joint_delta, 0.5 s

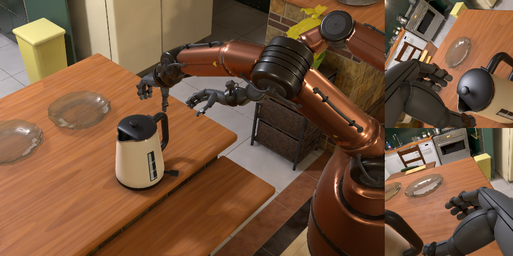R joints 5 74 20 85 -8 -33 36, 657 71 166, 30 85 -44, 92 -37 -9, 60, tips 12 3 104, 18 76 105, 3 76 105, -11 76 102. L joints 27 31 20 89 -34 24 -2, 608 281 332, 3 3 -100, -99 14 -2, 60, tips 13 -3 105, 17 -75 106, 4 -76 105, -11 -77 102. Torso joints 316. Camera -172 999 1131, 51 -57 -65, -73 -68 2

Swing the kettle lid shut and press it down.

done
